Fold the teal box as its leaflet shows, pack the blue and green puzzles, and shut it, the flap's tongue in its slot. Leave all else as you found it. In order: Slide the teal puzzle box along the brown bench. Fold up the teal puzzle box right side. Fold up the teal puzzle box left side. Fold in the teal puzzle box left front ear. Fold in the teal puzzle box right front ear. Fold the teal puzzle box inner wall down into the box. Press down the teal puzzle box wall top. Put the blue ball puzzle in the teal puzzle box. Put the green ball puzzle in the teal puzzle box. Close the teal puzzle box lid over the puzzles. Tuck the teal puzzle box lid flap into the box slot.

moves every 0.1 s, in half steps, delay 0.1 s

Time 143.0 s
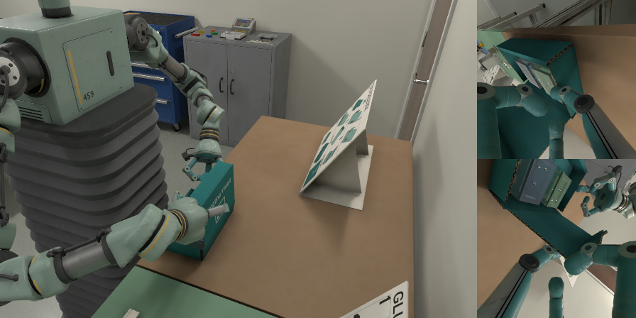C532 R486631409531553579519415549011t500501646i517509608m483510609e401616351 L483654465496564423504577564010t500499646i516491608m483490608e464615577

R438516524483500507500
R440522523479500508500t500499500
R444532524479500508500t500498501 Lt500524509
R451538522476500509500 Lt500525509
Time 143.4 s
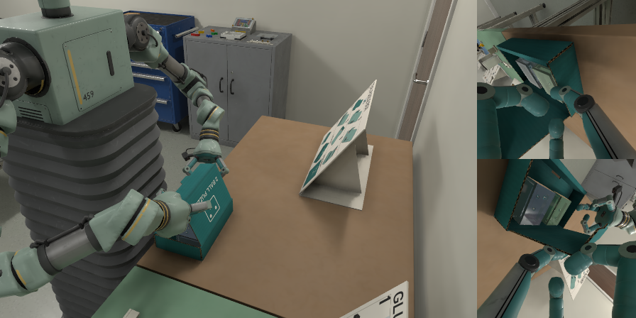C532 R477634413529560574522420556012t500503645i517509608m483510609e395614348 L483654465496564423504577564010t500499646i516491608m483490608e464615577

R458546518475500511500t500496502e494508506
R468546513476500509500t500496502
R480532508t500496502
R491516503t500496502 L496508501
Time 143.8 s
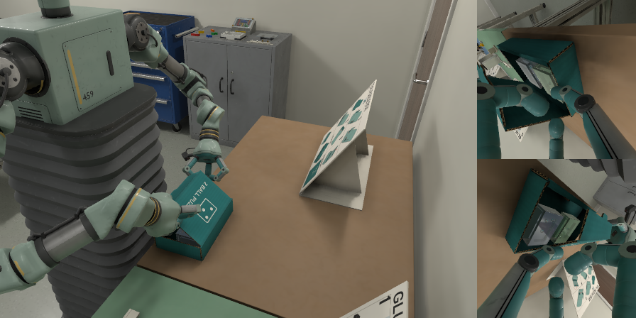C532 R470642416526572564526431567011t500502645i517509608m483510609e393614349 L483654464496564423504577563010t500500646i516491608m483490608e464615577

Rt500495503 L498494508t500525509
L492482518503506499500
L475476532503520499500
L455476542501534496500t500519506
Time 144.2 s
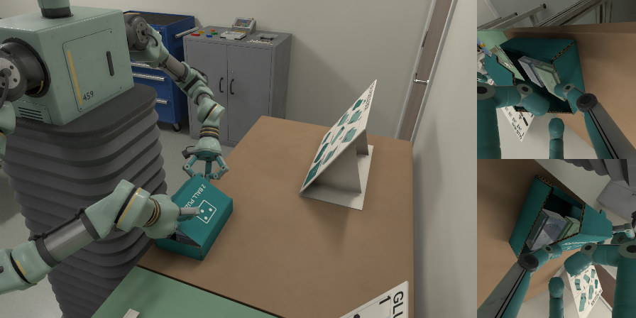C532 R469643416525574563527432569010t500500647i517509608m483510609e393615349 L483652465495564423505577564015t500508650i516491608m483490608e465614577

L437476545501544496500t500517505e517452531
L430474528501542496500t500494498e516470516
L427476491504536501500t500481494
L429482452505524504500t500480493
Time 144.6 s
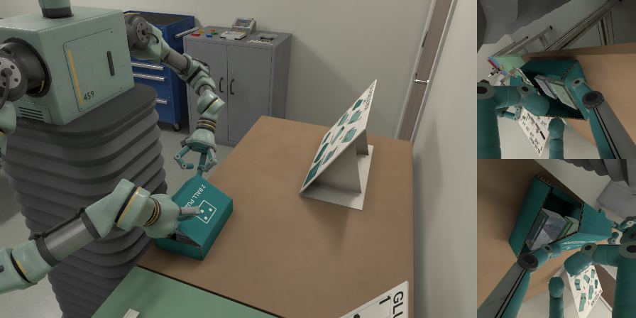C532 R469643416525574563527432569011t500499647i517509608m483510609e393615349 L473649472479565427520576562022t500518654i516491608m483490608e467606583

L440488419506514502500t500486494
L456494416
Rt500499500 L473496441504502499500
L487498470
